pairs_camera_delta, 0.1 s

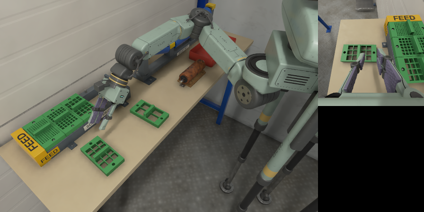R -207 54 753, -45 88 18, -75 -48 45, 32. Base. Camera 682, 1 -71 -71

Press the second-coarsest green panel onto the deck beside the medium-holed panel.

position x=+26 y=+26 z=-12 rotation rx=+0.2 ry=+0.7 rz=-0.6 | base forward=+0 left=+0 turn_left=+0.0
